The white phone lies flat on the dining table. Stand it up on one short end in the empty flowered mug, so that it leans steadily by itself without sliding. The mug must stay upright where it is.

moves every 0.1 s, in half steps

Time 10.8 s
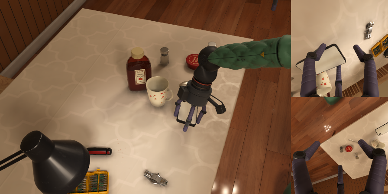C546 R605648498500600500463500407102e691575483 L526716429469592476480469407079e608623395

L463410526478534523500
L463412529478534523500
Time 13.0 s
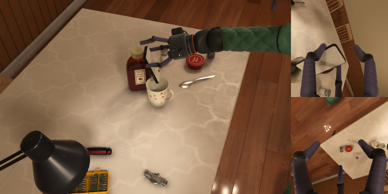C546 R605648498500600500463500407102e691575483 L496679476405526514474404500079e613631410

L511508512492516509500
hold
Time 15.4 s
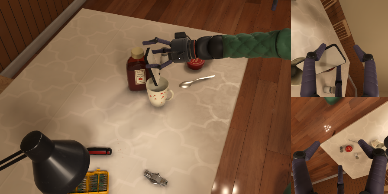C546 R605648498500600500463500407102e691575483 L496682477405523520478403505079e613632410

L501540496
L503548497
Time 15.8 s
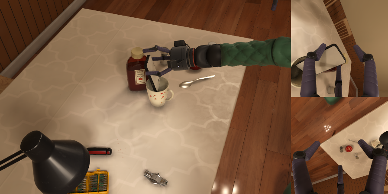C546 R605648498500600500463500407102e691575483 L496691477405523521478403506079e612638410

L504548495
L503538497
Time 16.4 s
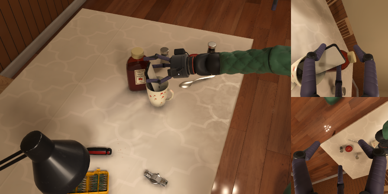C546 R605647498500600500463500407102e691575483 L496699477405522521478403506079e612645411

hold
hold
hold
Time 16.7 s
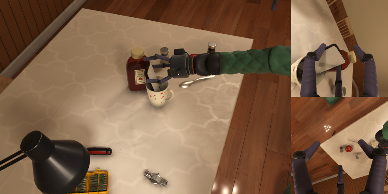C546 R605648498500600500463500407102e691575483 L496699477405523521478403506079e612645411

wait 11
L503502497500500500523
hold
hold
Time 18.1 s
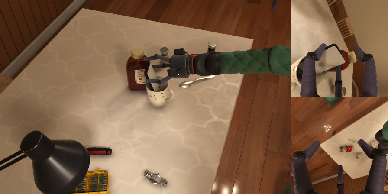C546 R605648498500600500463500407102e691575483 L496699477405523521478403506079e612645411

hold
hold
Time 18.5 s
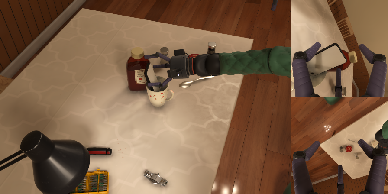C546 R605648498500600500463500407102e691575483 L496700477405523521478403506102e612646411

L521488494
L539482491
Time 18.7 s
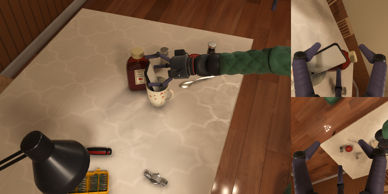C546 R605648498500600500463500407102e691575483 L497700477405523521478403506102e612644411

L561470486
L578466481
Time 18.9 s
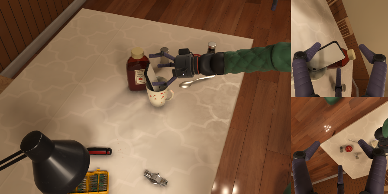C546 R605648498500600500463500407102e691575483 L502698476405523521478403506102e612638410

L589460477
L592462477
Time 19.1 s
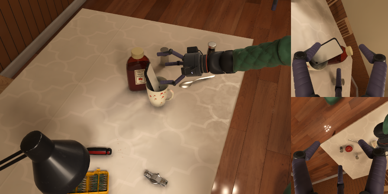C546 R605647498500600500463500407102e691575483 L509695474405523521478403506102e614630407

L581466481
L562474484
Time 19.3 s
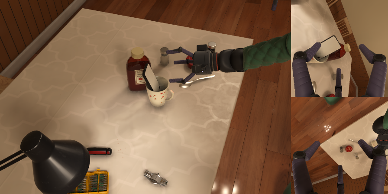C546 R605647498500600500463500407102e691575483 L517692473405522521478403506102e616623406

L536482488
hold
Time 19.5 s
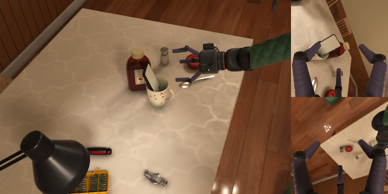C546 R605647498500600500463500407102e691575483 L521690472405523521478403506102e618619405

hold
L501498498
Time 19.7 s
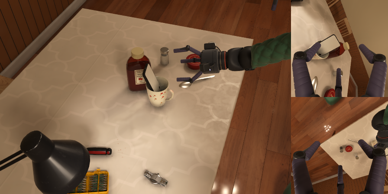C546 R605648498500600500463500407102e691575483 L522690472405523521478403506102e618619405

hold
hold
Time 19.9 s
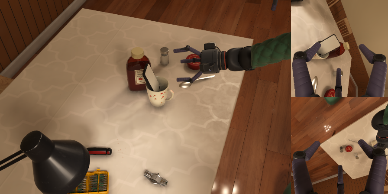C546 R605648498500600500463500407102e691575483 L521690472405523521478403506102e618619405

hold
hold
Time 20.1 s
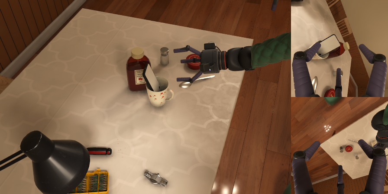C546 R605648498500600500463500407102e691575483 L522690472405523521478403506102e618619405

hold
hold
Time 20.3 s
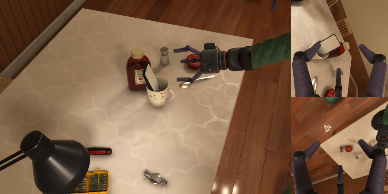C546 R605648498500600500463500407102e691575483 L521690472405523521478403506102e618619405

done
